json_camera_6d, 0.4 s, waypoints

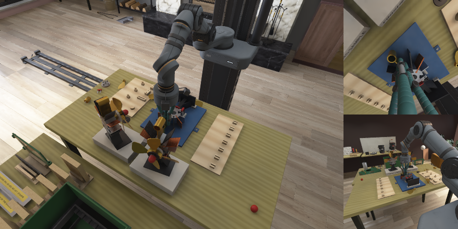R -25 34 929, -2 69 72, -86 -38 35, 7. Base. Camera 745, 1 -69 -73
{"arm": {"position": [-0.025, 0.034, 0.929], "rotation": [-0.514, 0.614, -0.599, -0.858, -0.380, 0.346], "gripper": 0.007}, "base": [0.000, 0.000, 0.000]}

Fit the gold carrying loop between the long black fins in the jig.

{"arm": {"position": [-0.025, 0.035, 0.930], "rotation": [-0.513, 0.614, -0.600, -0.858, -0.380, 0.345], "gripper": 0.017}, "base": [0.000, 0.000, 0.000]}
